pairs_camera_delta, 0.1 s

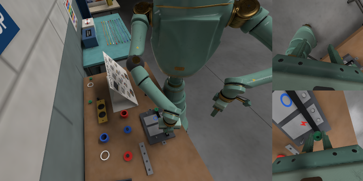R 184 235 745, 10 64 76, 99 -4 -10, 25. L 455 113 722, 10 64 76, -72 57 -39, 66. Base. Camera 806, -10 -65 -76

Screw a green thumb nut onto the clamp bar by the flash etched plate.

R: position x=+1 y=+5 z=+2 rotation rx=-0.6 ry=-2.0 rz=-2.1 grip=-24 | L: position x=+0 y=+0 z=+0 | base forward=+0 left=+0 turn_left=+0.0
